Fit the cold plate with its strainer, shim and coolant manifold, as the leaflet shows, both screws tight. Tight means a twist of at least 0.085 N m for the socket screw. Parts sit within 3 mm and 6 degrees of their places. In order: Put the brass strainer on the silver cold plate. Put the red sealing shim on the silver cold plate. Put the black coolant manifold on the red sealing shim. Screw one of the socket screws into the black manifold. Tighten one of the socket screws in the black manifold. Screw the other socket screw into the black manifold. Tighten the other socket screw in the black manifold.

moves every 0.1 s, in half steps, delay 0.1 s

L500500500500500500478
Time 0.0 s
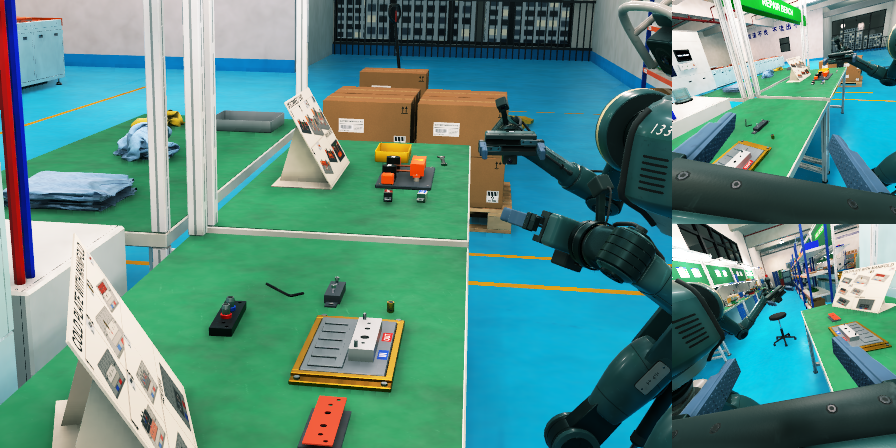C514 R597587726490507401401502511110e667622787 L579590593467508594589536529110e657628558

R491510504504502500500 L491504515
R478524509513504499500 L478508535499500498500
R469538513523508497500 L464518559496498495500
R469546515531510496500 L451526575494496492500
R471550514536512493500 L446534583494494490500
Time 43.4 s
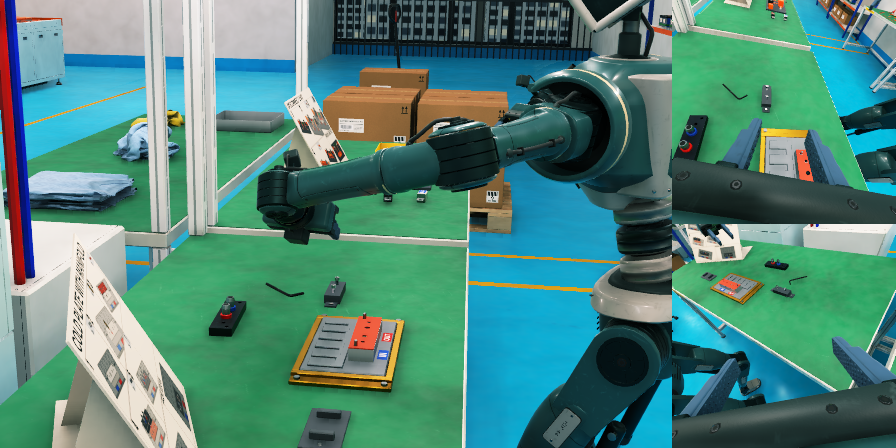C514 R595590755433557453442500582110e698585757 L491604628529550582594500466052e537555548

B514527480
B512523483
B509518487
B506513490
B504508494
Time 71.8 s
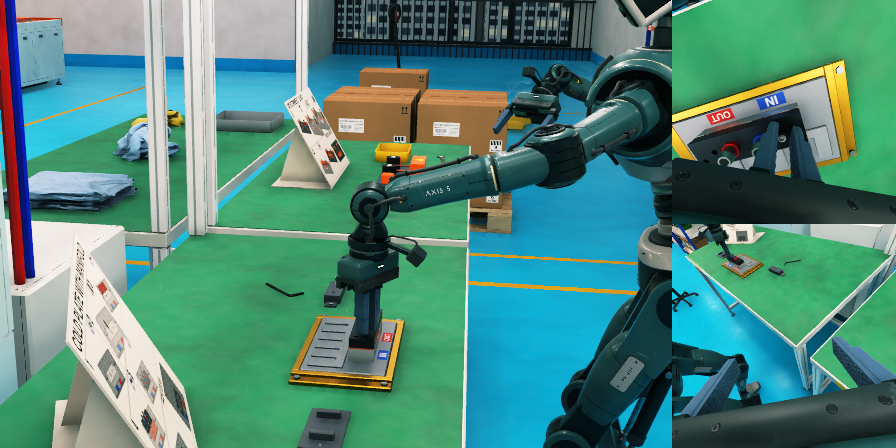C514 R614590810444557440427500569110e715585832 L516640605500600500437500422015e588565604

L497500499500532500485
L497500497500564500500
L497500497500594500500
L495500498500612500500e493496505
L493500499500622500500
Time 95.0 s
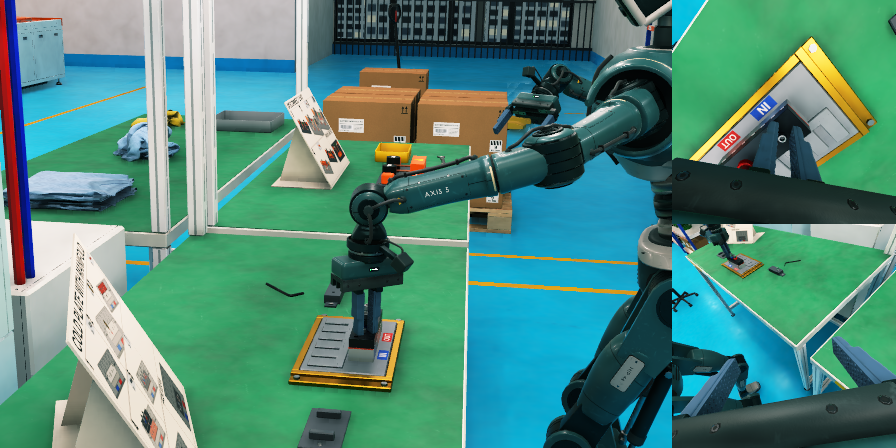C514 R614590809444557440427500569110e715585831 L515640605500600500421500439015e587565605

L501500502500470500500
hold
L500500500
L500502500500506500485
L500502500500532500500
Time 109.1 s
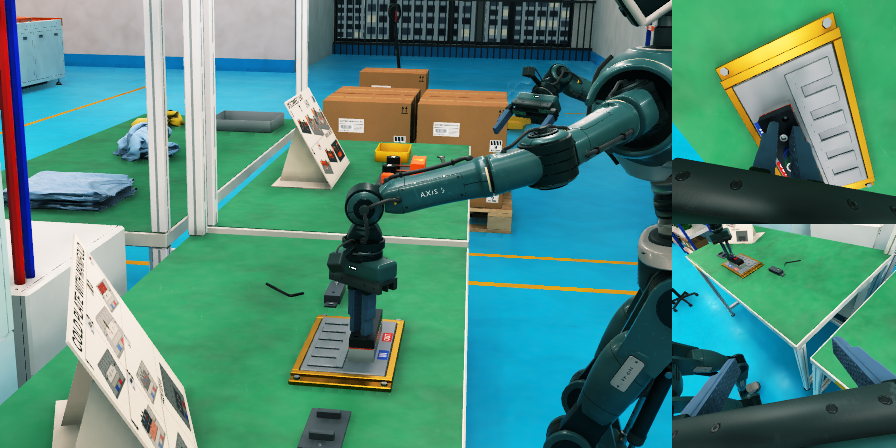C514 R614590810444557440427500569110e715585832 L513640605500600500415500553015e586566606

L506500500500378500500
L506500500500376500500e502492495
L507500501502376499500
L505498502502376499500
L506500504499384498500
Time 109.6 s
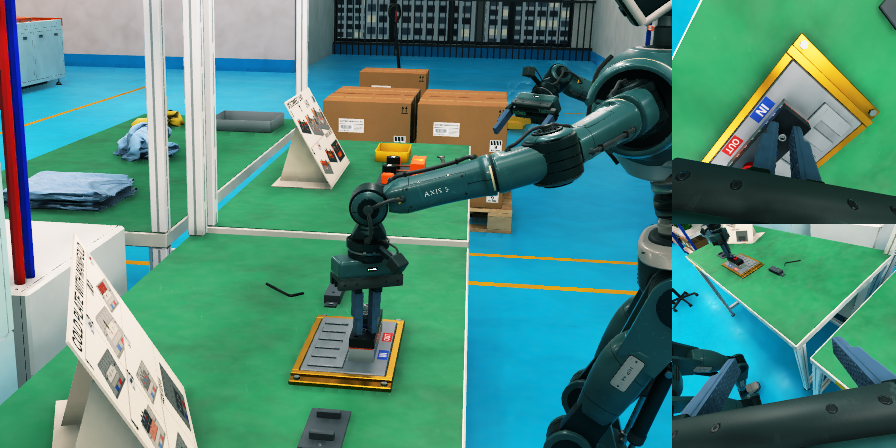C514 R614590810444557440427500569110e715585831 L515640605500600500415500448015e587565605

L503500503499424498500
L501500502500470500500
L500500500
hold
L500500500500506500485
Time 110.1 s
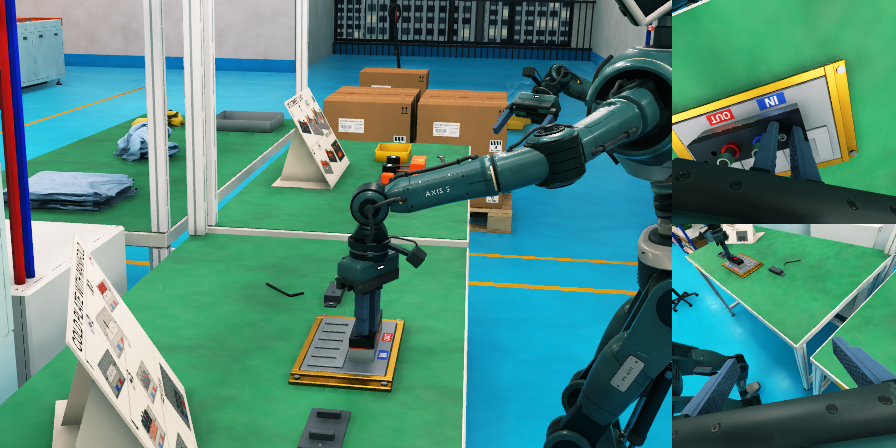C514 R614590810444557440427500569110e715585831 L516640605500600500437500423015e588565605

L499500498500530500500
L497500497500560500500
L495500498500592500500
L493500499500612500500
L493500499500622500500e490498506
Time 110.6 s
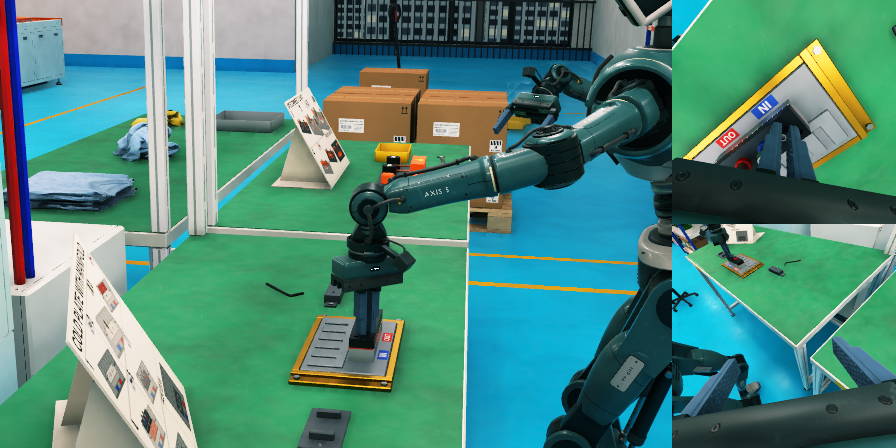C514 R614590809444557440427500569110e715585831 L515640605501600500404501473008e587566605

L494500500500624500500
L493500503501624502500
L493500503501624502500
L495500504500626500500
L496500506500616500500
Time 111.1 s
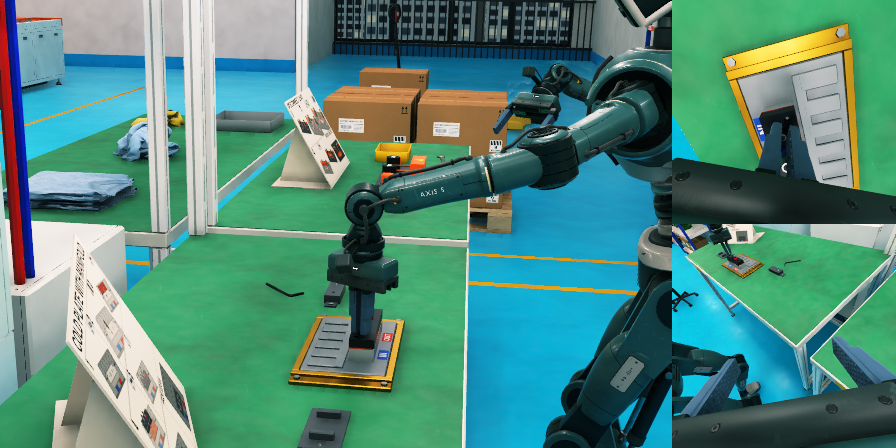C514 R614590810444557440427500569110e715585832 L513640605501600500433501575008e585567607

L499500503500574500500
L501500502501528502500
hold
hold
L502500499499470498510
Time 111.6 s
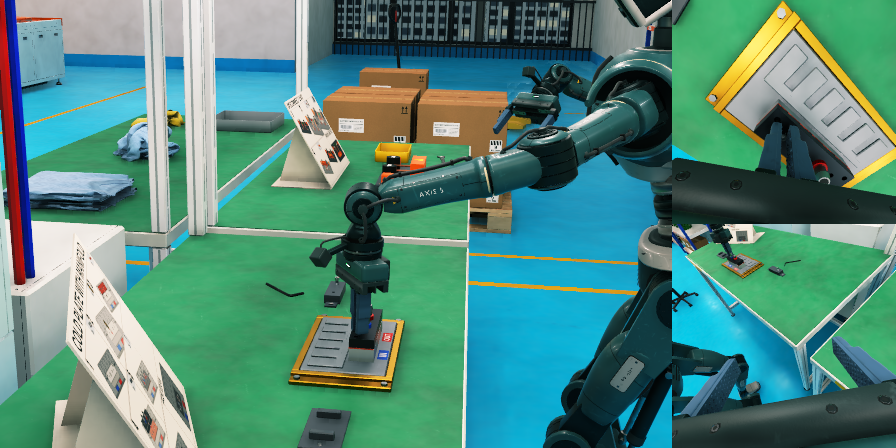C514 R614590810444557440427500569110e715585832 L513640606500600500461500592008e585567607

L503500497499436498507
L503500497500406500500e499494498
L504500494500388500500
L505500496502378499500
L507500497500376500500
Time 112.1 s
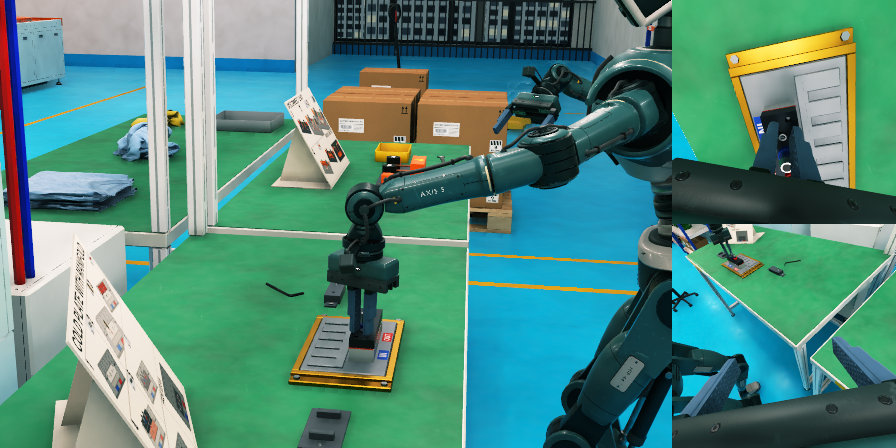C514 R614590810444557440427500569110e715585832 L514640605501600500406501534015e586566606

L508500499500376500500
L507500501500376500500
L506500504500376500500
L506500504500384500500e500492496
L503500503502426499500
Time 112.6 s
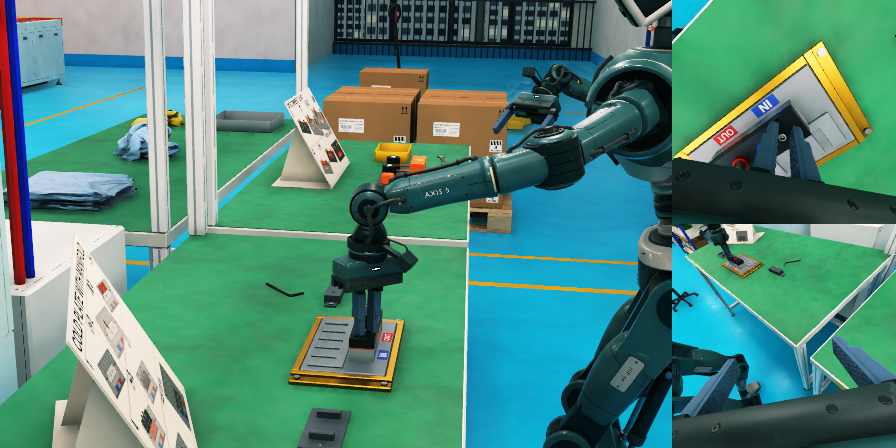C514 R614590810444557440427500569110e715585832 L515641605500600499427500432015e587565605

L500498500502470499500
hold
hold
L500500500500530500485
L497500499500564500500
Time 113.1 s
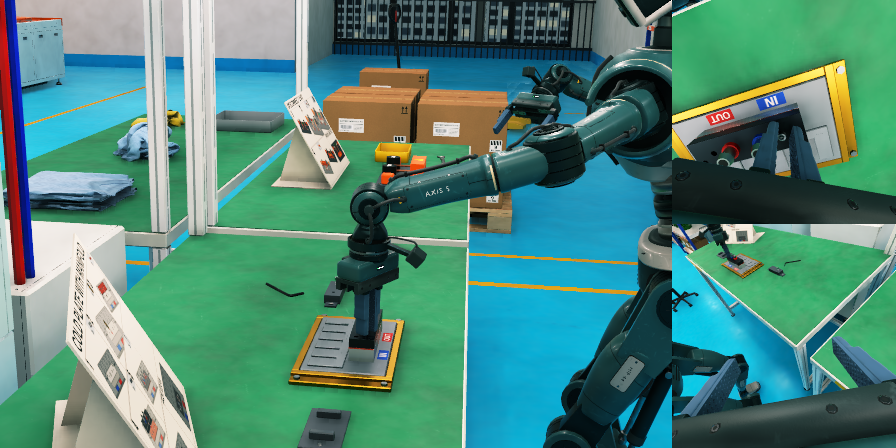C514 R614590810444557440427500569110e715585832 L516640605501600500431501427015e587565605

L495500498500594500500
L493500499500612500500
L493500499501622502500
L494500500501624502500
L494500500499626503500
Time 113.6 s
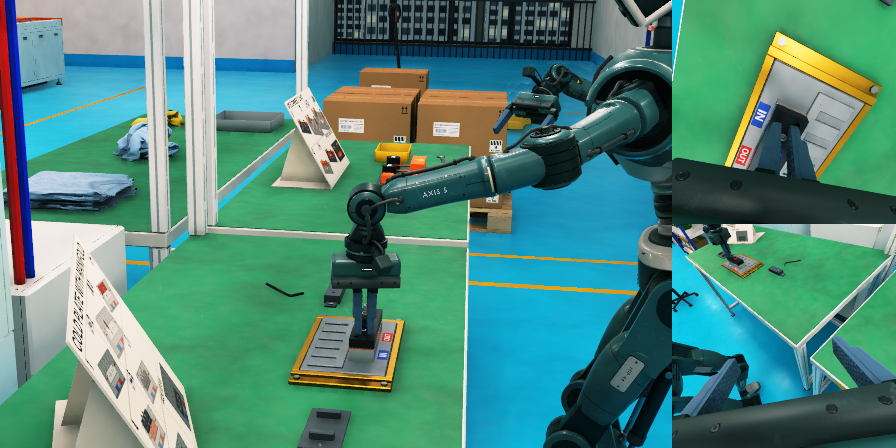C514 R614590810444557440427500569110e715585832 L514640605501600500401500516009e586566606

L502500499500464500500
hold
hold
hold
hold
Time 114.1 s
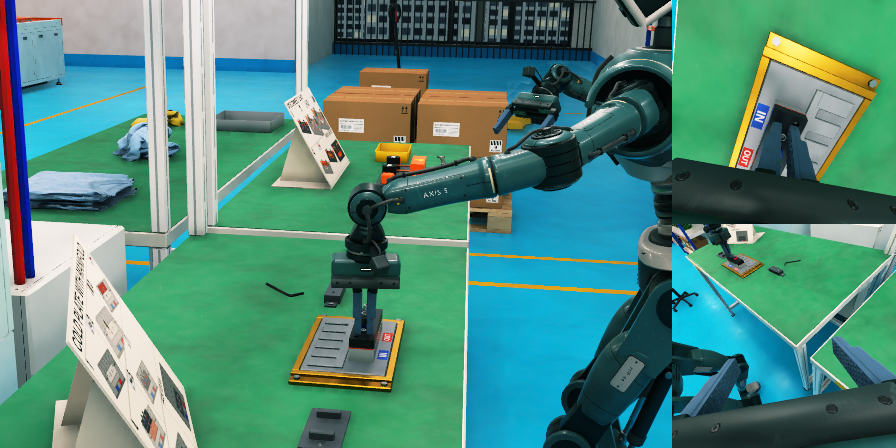C514 R614590810444557440427500569110e715585832 L514640605500600500400500501008e587567606

L501500502499482498510
L502502504499460498506
L502502506499438498500
L503502503497426499500
L504500500498420501500
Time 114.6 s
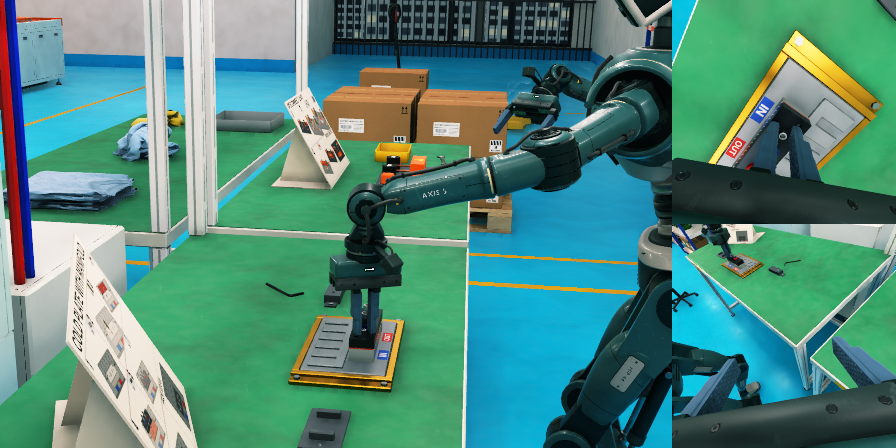C514 R614590810444557440427500569110e715585832 L515641606501600500408501462014e586567606

L504500498500424500500
L502500499500450500500e499492498
L501500502
L500498500
hold
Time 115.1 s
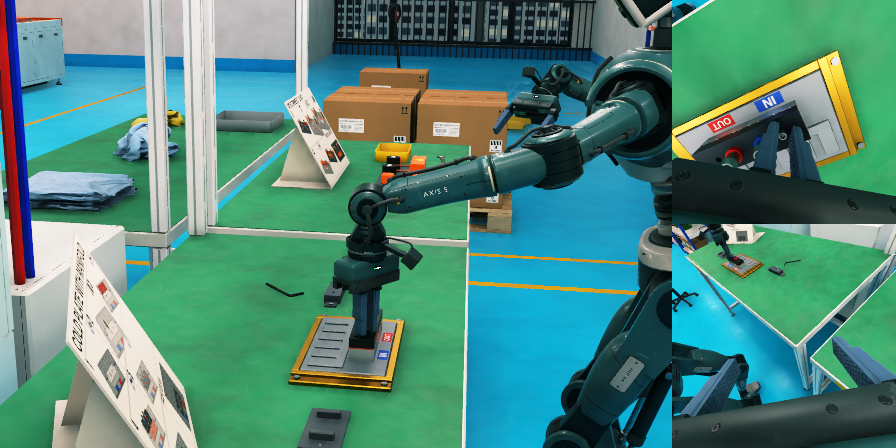C514 R614590810444557440427500569110e715585832 L515640606501600499427500431014e587566605

hold
hold
L500500500500514500486
L498500501500528500500
L498500501500540500500
L498500501500546500500
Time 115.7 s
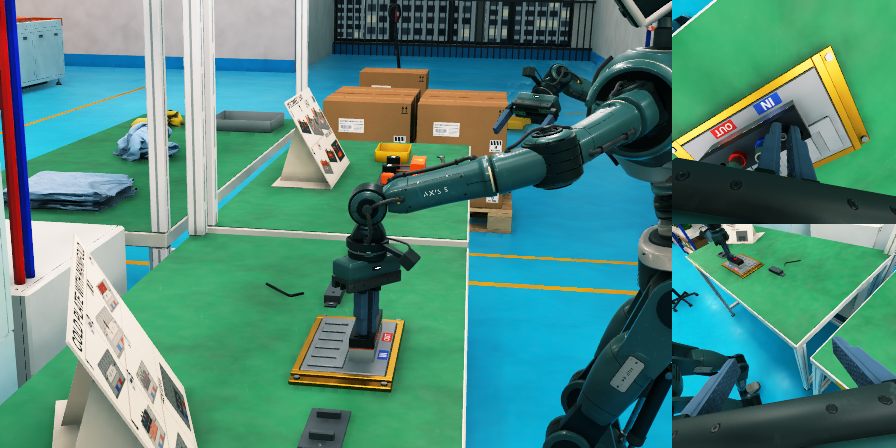C514 R614590810444557440427500569110e715585832 L515640605501600499417501445008e587566605

L498500501502532499500
hold
hold
hold
L498500501500516500500
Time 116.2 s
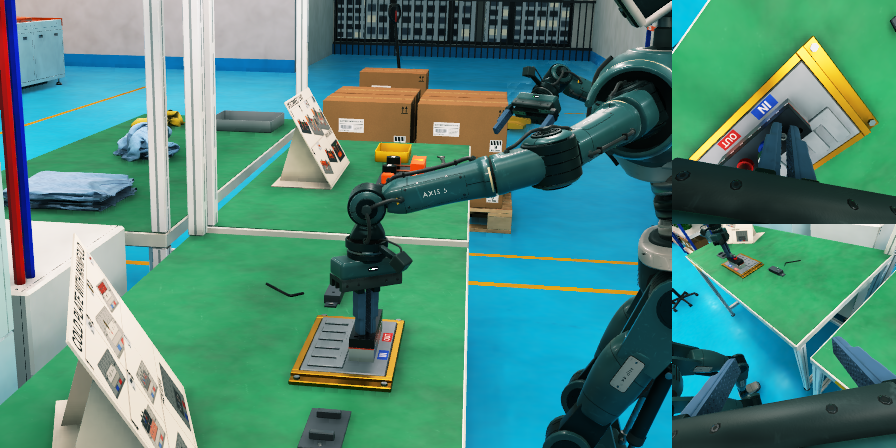C514 R614590809444557440427500569110e715585832 L515640605501600500410501457008e586566605

L498500501500534500500
L498500501500550500500
L496500502500560500500
L496500502502564499500
L498500501503564501500
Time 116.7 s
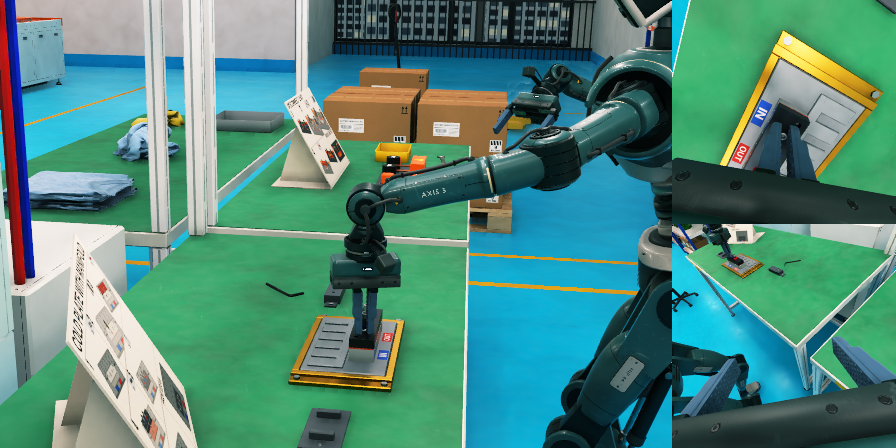C514 R614590810444557440427500569110e715585832 L514640605502600499400502500008e586567606

L498500501501566502500
L498500501500566500500
L498500501500564500500
L498500501500560500500
L497500499500540500500
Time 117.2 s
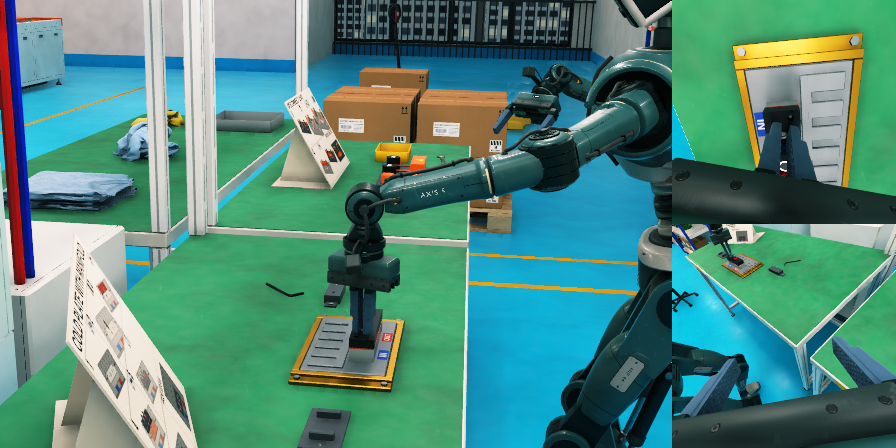C514 R614590810444557440427500569110e715585832 L514640606501600500416501554008e586567606

hold
hold
hold
L501500497500470500510
L500500496500440500507e502492499
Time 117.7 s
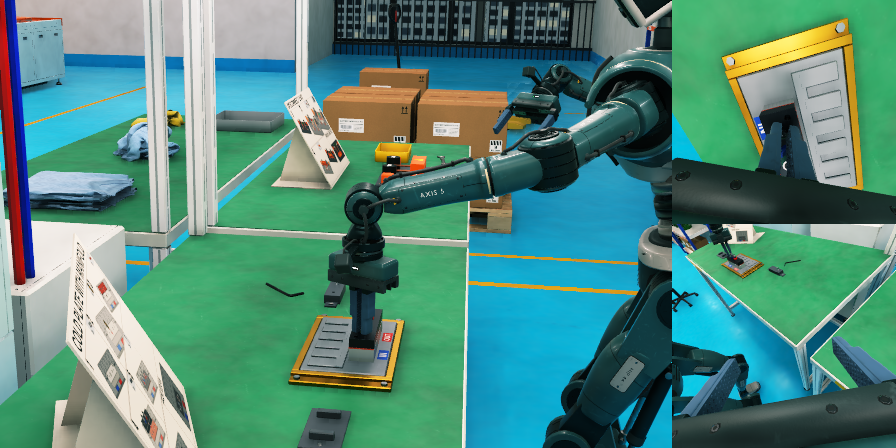C514 R614590810444557440427500569110e715585832 L514640606501600500416501554008e586567607

L502500495498412501500
L506500498498394501500
L506502500500386500500
L507500501500382500500
L506500504499384498500
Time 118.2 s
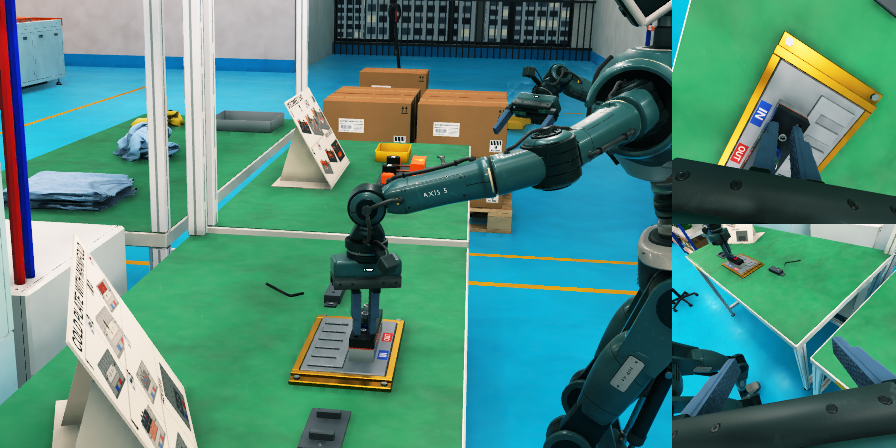C514 R614590810444557440427500569110e715585832 L515641605501600500406501465015e587566605

L506500504499390498500
L503500503500430500500
L502500499500472500500
hold
hold
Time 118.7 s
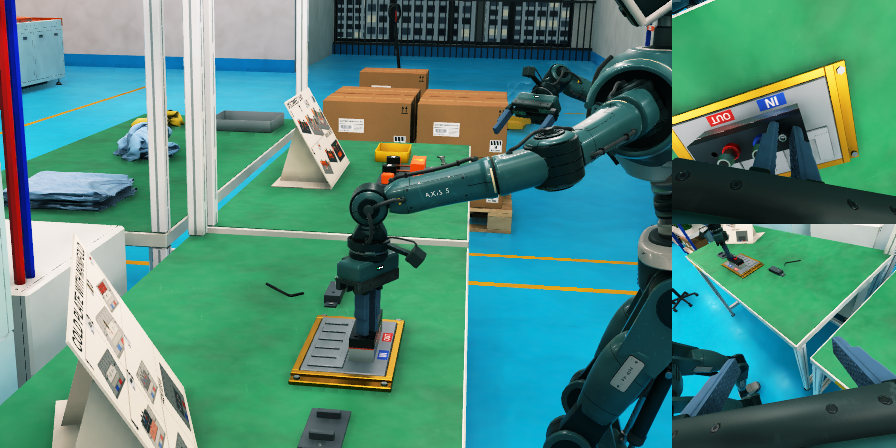C514 R614590810444557440427500569110e715585832 L516641605501600500437501423015e587567605

L498500501500532500485
L497500499500564500500
L495500498500594500500e495496504
L495500498502612499500
L493500499503622501500
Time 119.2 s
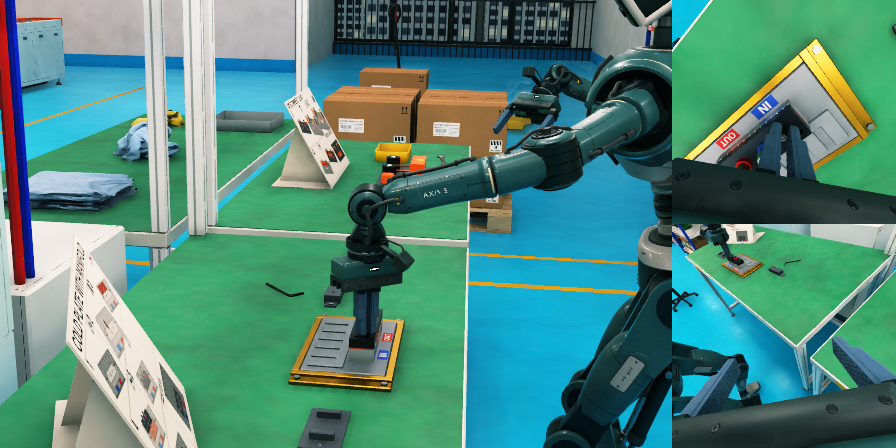C514 R614590810444557440427500569110e715585832 L515641605502600499404501473008e586566606

L493500499503620501500
L503500501497454499500
hold
hold
L502500499500480500500
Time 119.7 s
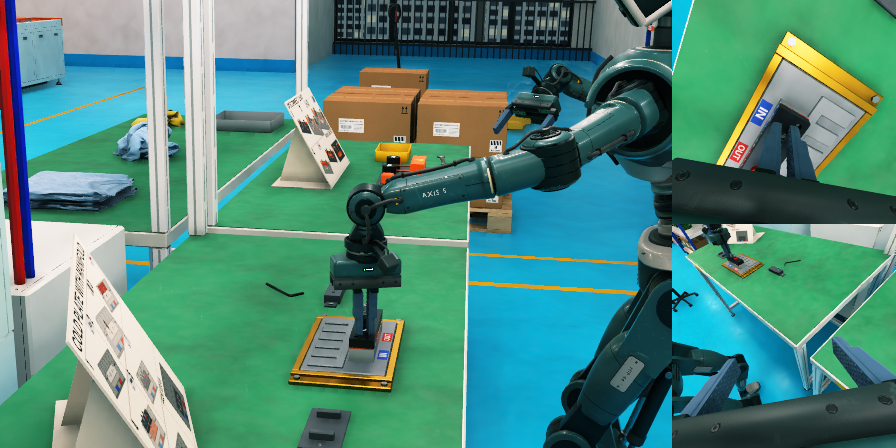C514 R614590810444557440427500569110e715585832 L515641605502600499403501475008e586567606

hold
L500500500502516499500
L498500501503542501500
L496500502501546502500
L498500501501528502500
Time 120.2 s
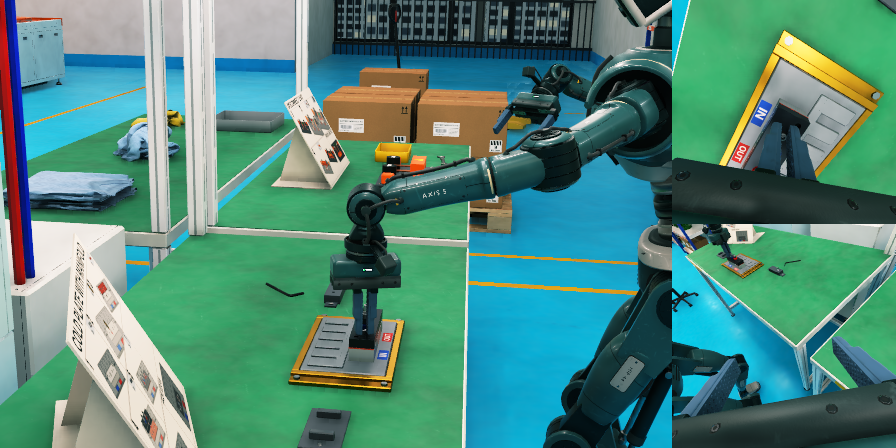C514 R614590810444557440427500569110e715585832 L514641605501600500400501495008e586567606

hold
hold
L500500500500500500512
hold
hold
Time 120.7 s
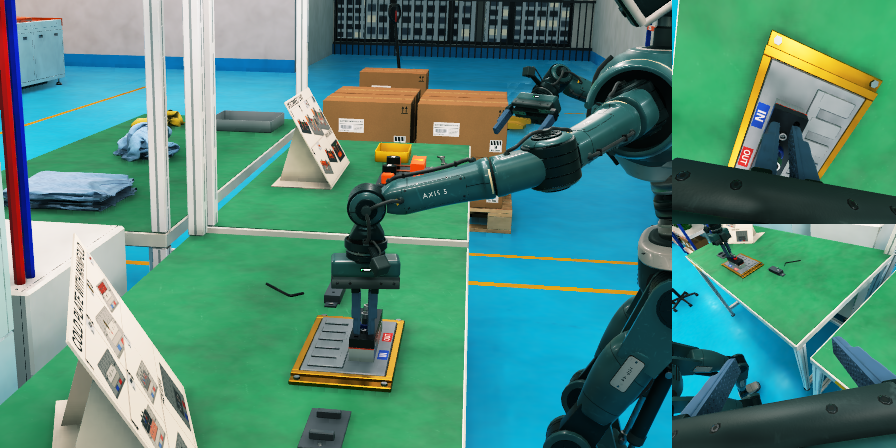C514 R614590810444557440427500569110e715585832 L514641605501600500400501499020e586567606

hold
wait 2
L500472500500500500525
L500442504
L499418522500506500500
L495416550500512500500
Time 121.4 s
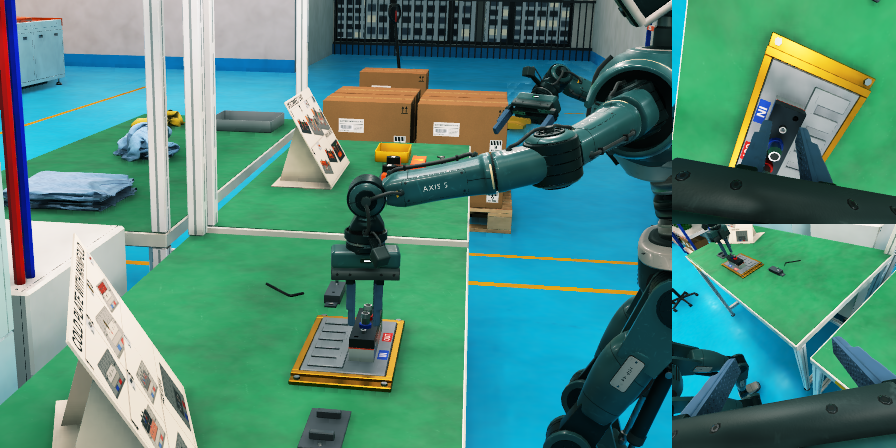C514 R614590809444557440427500569110e715585832 L514633606501600500400501500039e588564604

L492434579500516500500e490484506
L491462602500520500500e477492518
L490482615500524500500
L490492615500524500500
L489500618502524499500
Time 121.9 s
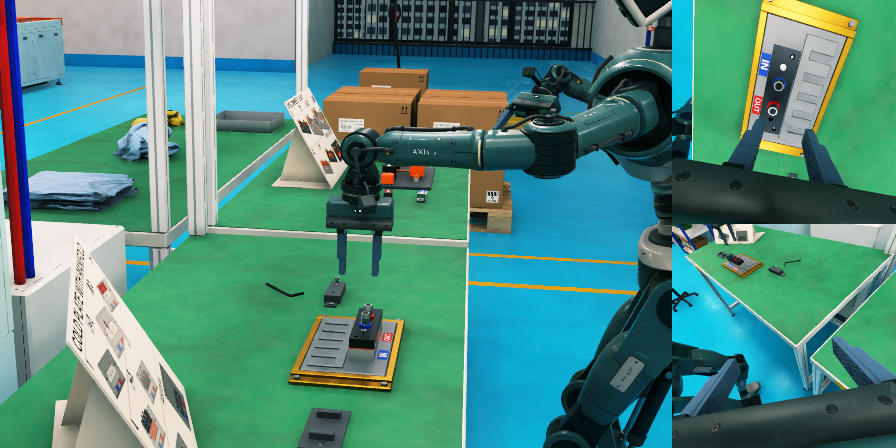C514 R614590810444557440427500569110e715585832 L512621629500600500401500517045e582563609

L490506615502524499500
L490512617502526499500
L490514615500526500500
L490518615500524500500
L490522615500524500500e464510569
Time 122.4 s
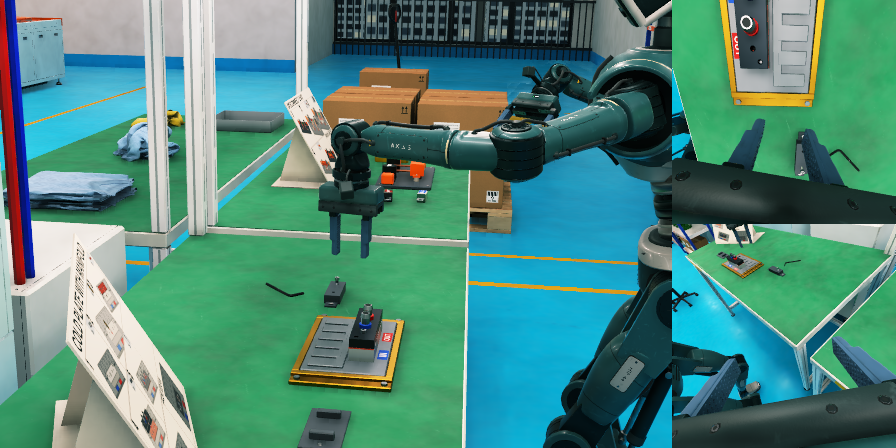C514 R614590809444557440427500569110e715585832 L508623660501600500408501539045e572567624

L489528613501524502500
L491532612501522502500
L492540610500522500500
L492546601500522500500
L494548574503516501500
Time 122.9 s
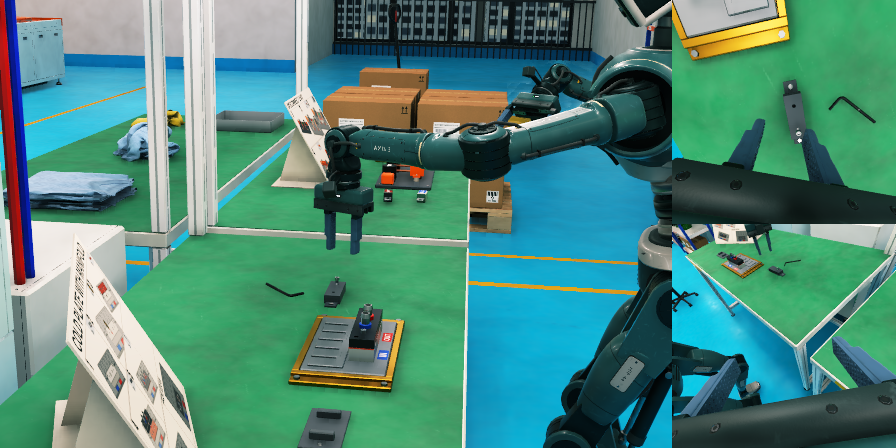C514 R614590810444557440427500569110e715585832 L505631689501600500418501557045e564572645

L495544545503510501500
L497526519
hold
L500500500
hold
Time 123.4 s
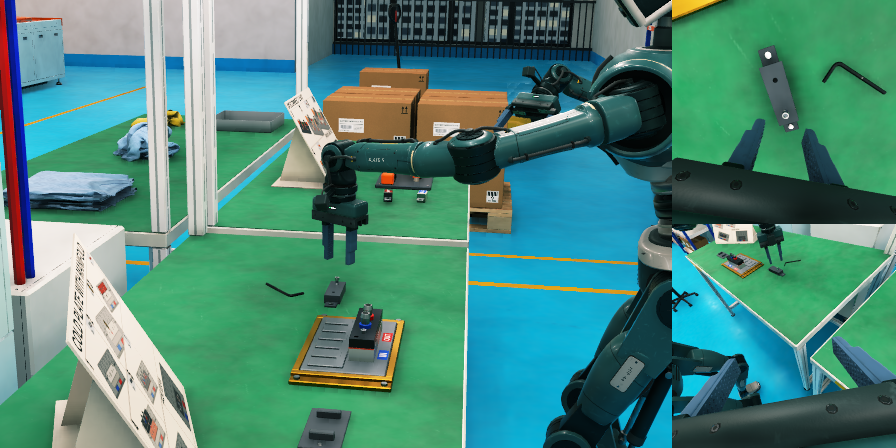C514 R614590810444557440427500569110e715585832 L504638697500600501422500562045e563574652

L500504500500500500478
L500514500498500501500
L498528501
L497538499
L499540498
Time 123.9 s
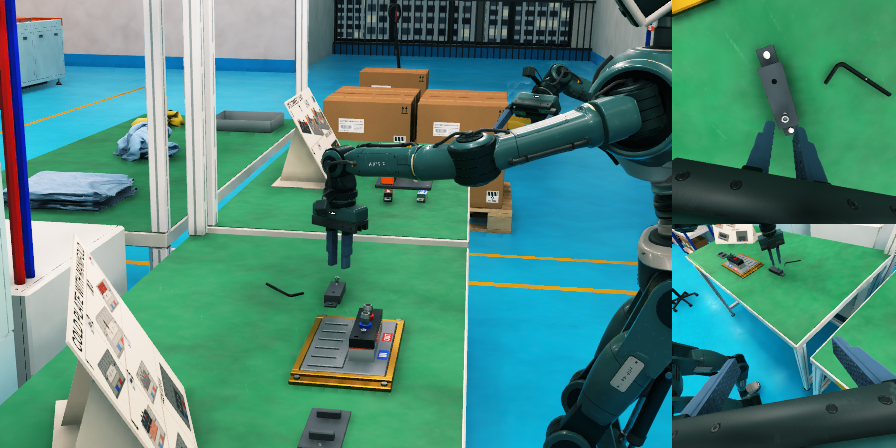C514 R614590810444557440427500569110e715585832 L504643697500600500422500562023e564577653

L500530500
L500520500
hold
L500502500
hold
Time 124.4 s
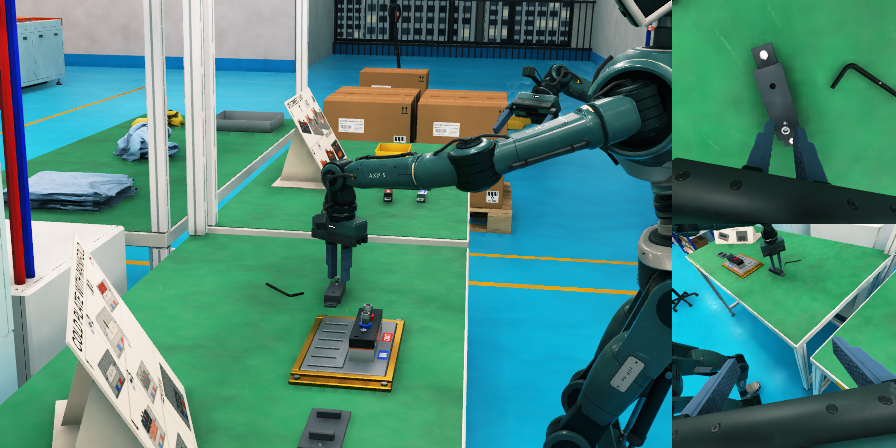C514 R614590810444557440427500569110e715585832 L504648697500600500422500562023e564579655

hold
L500500500500500500477
hold
hold
hold
hold
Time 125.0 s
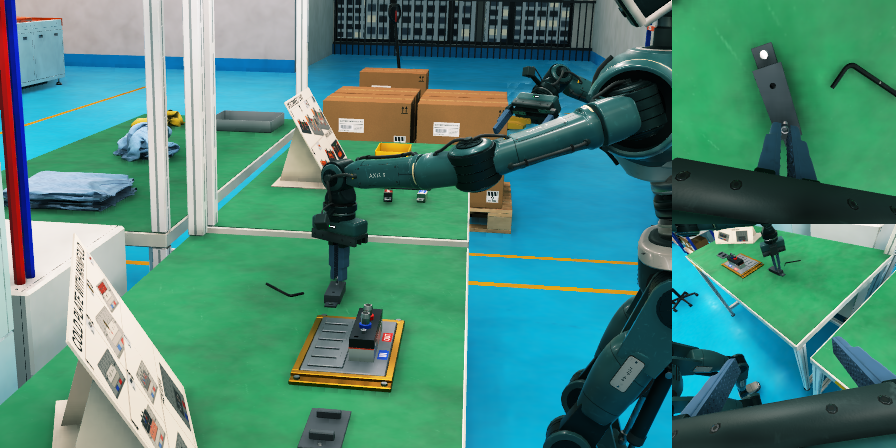C514 R614590810444557440427500569110e715585832 L504648697500600500422500562008e564579655

hold
L500498500
L500486500
L499470498
L499452498
L501438491500498500500e493468477
L507426465500492500500
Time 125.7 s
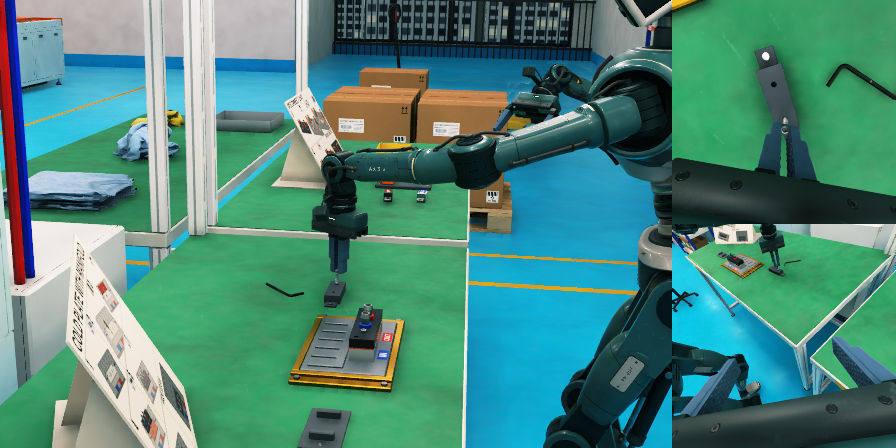C514 R614590810444557440427500569110e715585832 L504641697500600500422500562008e563575651

L511422434499486498500
L517434411499480498500
L517448402499478498500
L519462395502476499500
L521472389502476499500
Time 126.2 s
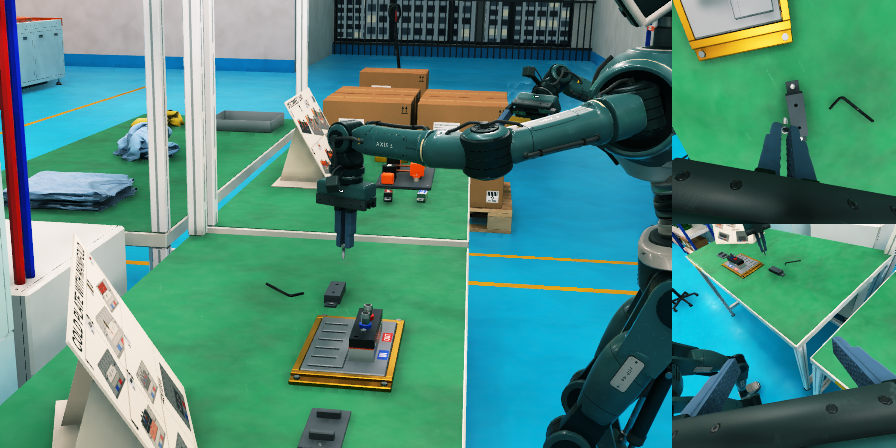C514 R614590810444557440427500569110e715585832 L508624677500600500413500549008e569568629

L523482389500476500500
L523488389499476498500
L520498387499474498500
L520510387500474500500e546484439
L520528392500476500500e547484446
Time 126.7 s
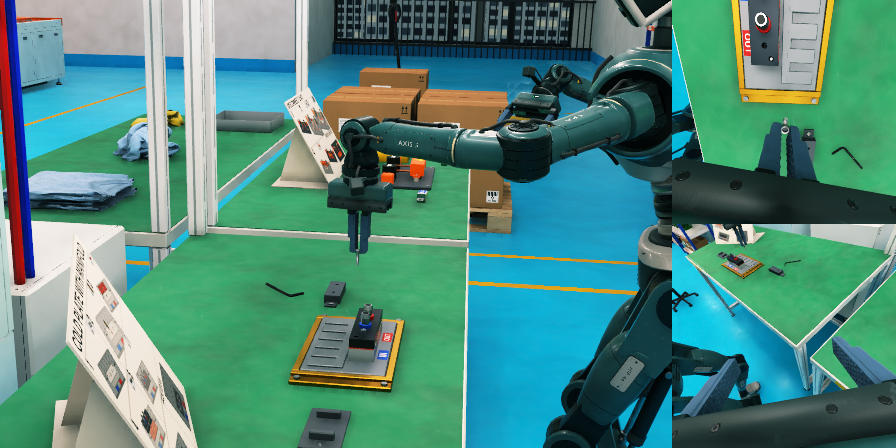C514 R614590810444557440427500569110e715585832 L514621648500600500404500529008e581564610

L520544403500478500500
L511552434500486500500
L507550465500492500500
L502532488
L500512496
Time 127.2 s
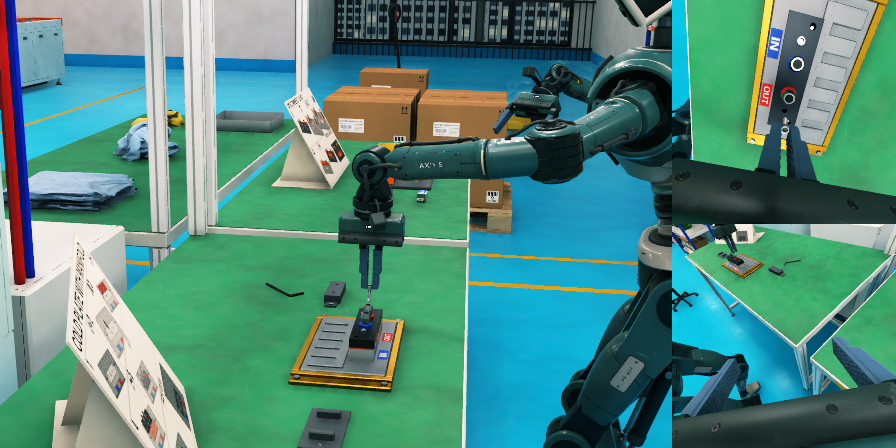C514 R614590810444557440427500569110e715585832 L518632630500600501401500515008e587564605

L500500500
hold
hold
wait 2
L499504503499500498500
L499506503
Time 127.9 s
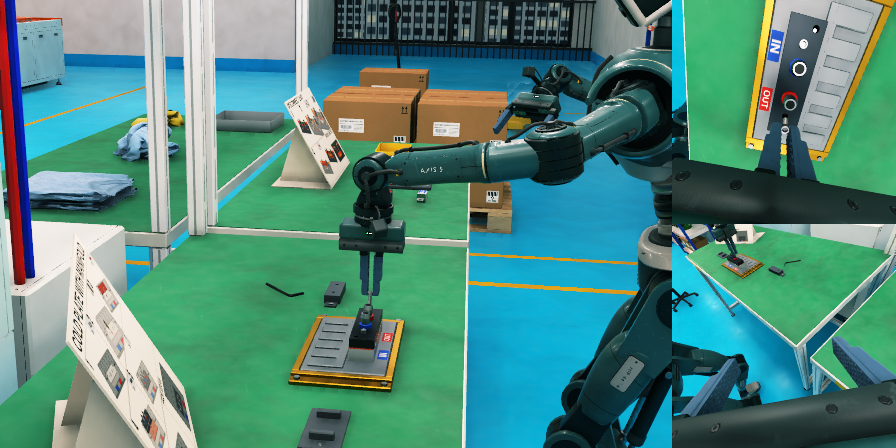C514 R614590810444557440427500569110e715585832 L518633630500600501401500515008e587564605

L499508503499500498500
L500506500499498498500
L500506500
L500508500
L500510500
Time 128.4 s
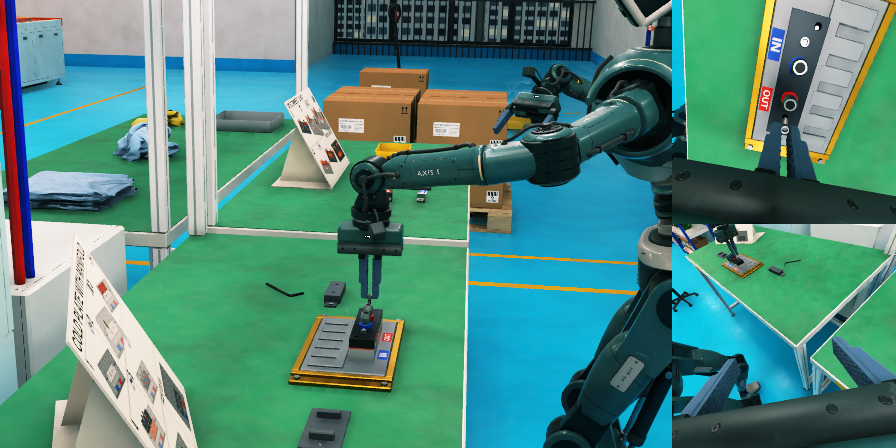C514 R614590810444557440427500569110e715585832 L518634631502600500401502514008e586565606

L500510500
L500512500
L500512500
L502512499
L502512499
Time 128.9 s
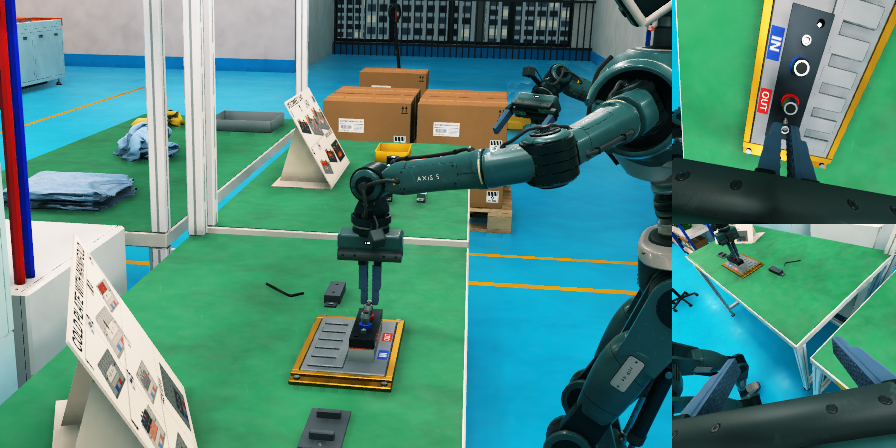C514 R614590810444557440427500569110e715585832 L518637631502600500401502514008e586566606

L500512500
L498512501
L500512500
L500510500
L500500500
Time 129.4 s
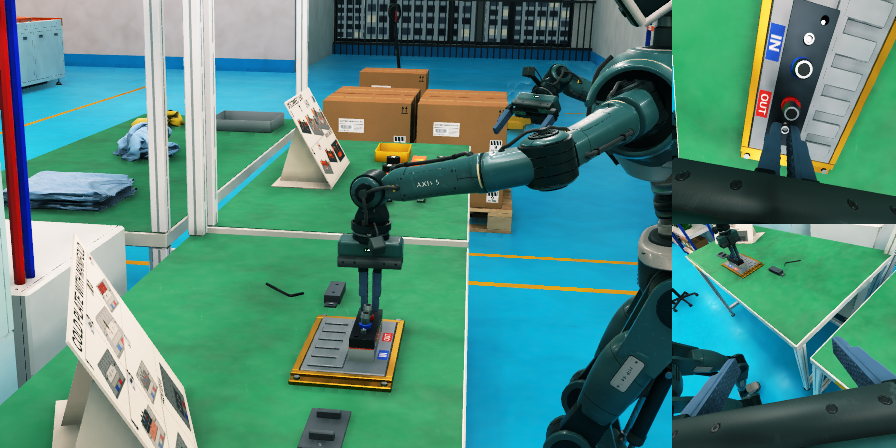C514 R615590810444557440427500569110e715585832 L518640630502600500401501514008e586567607

hold
hold
hold
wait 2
L501500502500528500500
L503500503500558500500
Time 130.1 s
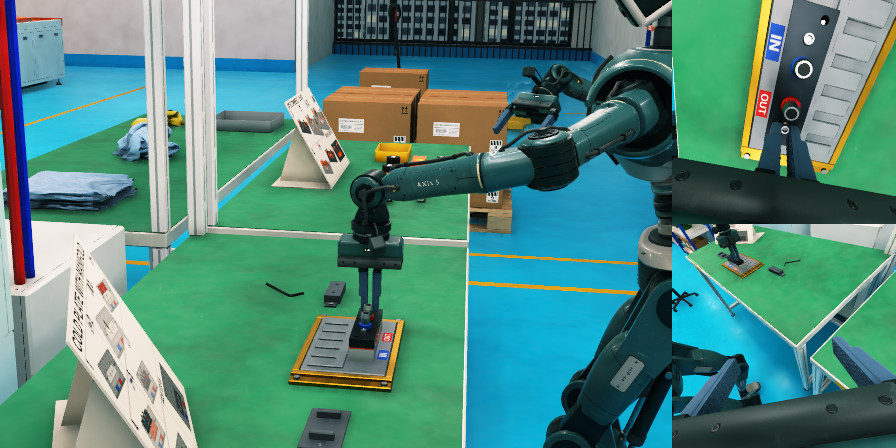C514 R614590810444557440427500569110e715585832 L518640630502600500402502521008e586567607

L505500502501584502500
L506500500501598502500
L506500500502608499500
L506500498502604499500
L504500498502566499500
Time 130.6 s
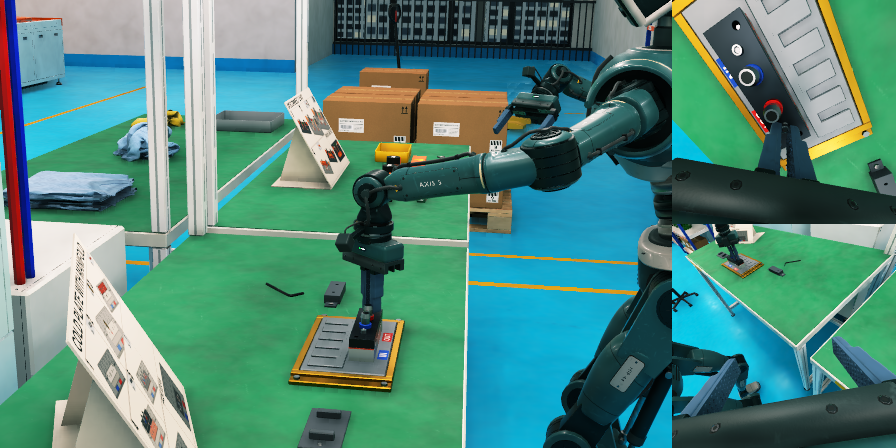C514 R614590809444557440427500569110e715585832 L519640630501600500451501587008e587567606

L503500501500526500500
hold
hold
L502500504501470497510
L502500504501436497506
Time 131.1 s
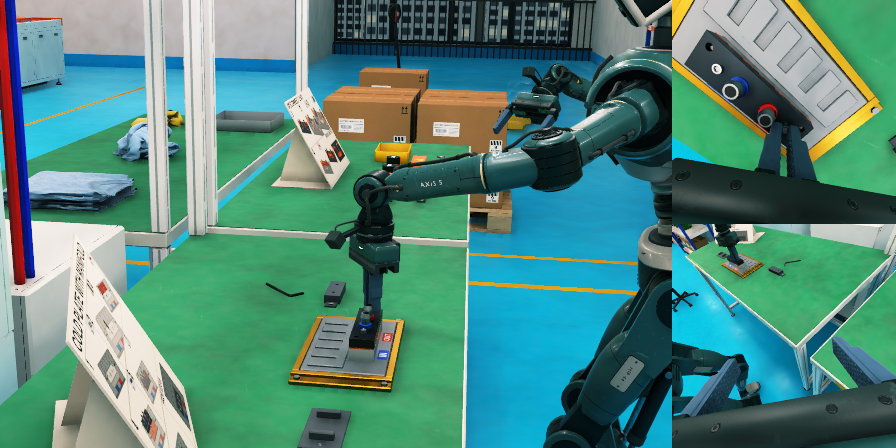C514 R614590809444557440427500569110e715585832 L519640630501600499456501590009e587567606

L498500505500404500500e496496502
L495500504498386501500
L493498505500378500500
L494500502499376498500
L494500500499376498500
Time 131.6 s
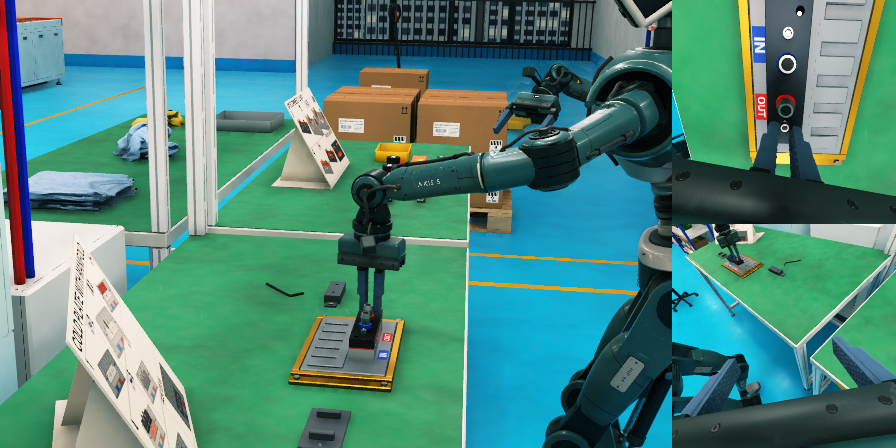C514 R614590810444557440427500569110e715585832 L518640631501600500401501512014e586567606

L493500499497376499500
L494500496498376501500
L494502496500384500500e497498503
L497500497500426500500
L498500501500472500500
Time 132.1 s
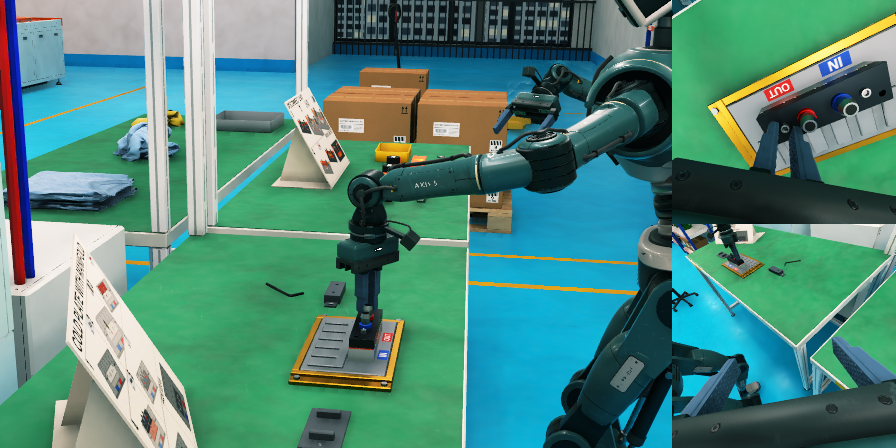C514 R614590809444557440427500569110e715585831 L516640630501600500435501424014e585567607

hold
L500500500
L500500500500506500486
L500500500500530500500
L503500501500560500500
